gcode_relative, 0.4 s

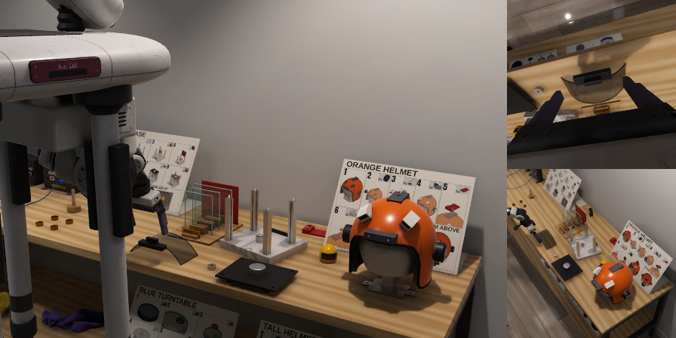R 598 231 115, 28 2 -96, -10 99 0, 110. Base. Camera -626 -981 752, 80 55 -26, 57 -82 2

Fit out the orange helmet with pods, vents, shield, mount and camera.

G91 G1 X11.2 Y3.0 Z-28.9
